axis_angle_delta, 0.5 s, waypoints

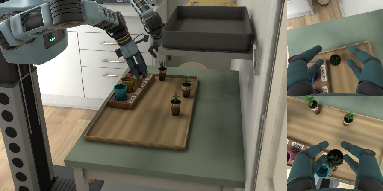R 468 3 181, 41 10 -90, 26 -97 1, 26, tips 19 -22 130, 19 20 129, -19 27 131, -19 -27 131. L 504 326 140, 13 51 -85, 97 -25 0, 59, tips 19 38 131, 19 -37 131, -19 -37 131, -19 37 131. Base. Camera 768 -1251 712, -20 87 -45, 98 22 -2

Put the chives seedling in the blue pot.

right position: -7.2 11.2 0.3; rotation: 0.77 0.49 0.40 0.5; gripper: 2.6; thumb: 0.0 0.0 0.0; index: 0.0 0.0 0.0; middle: 0.0 -0.7 -0.1; ring: 0.0 0.7 -0.1
left position: 0.0 0.0 -0.1; rotation: -0.03 -0.88 -0.47 0.2; gripper: 6.0; thumb: 0.0 0.0 0.0; index: 0.0 -0.1 0.0; middle: 0.0 0.0 0.0; ring: 0.0 0.1 0.0
base: 0.0 0.0 0.0
